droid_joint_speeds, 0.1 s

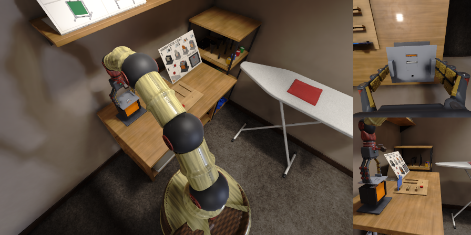R joints 3 40 21 60 0 59 -11, 769 -45 176, -1 0 -100, -13 99 0, 123. Torso joints 245. Camera 35 145 945, 43 -37 -82, -65 -76 0

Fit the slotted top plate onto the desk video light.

[0.00, 0.03, 0.01, -0.01, 0.00, -0.02, 0.00, 0.15, 0.000]
